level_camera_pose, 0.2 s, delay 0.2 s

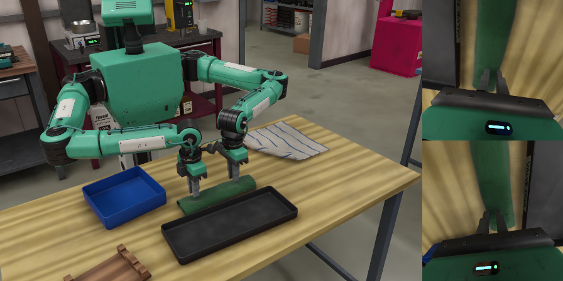R -84 692 938, 1 100 -1, 50 -1 -87, 16. L 46 691 1011, 1 100 -1, -49 1 87, 15. Base. Camera 736, -2 48 88, 100 4 0
R479673484501600499550499413016 L512673503501600499451501587015 B500500500

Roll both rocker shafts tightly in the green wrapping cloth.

R480677482500600500550500414016 L513676500501600500451501587015
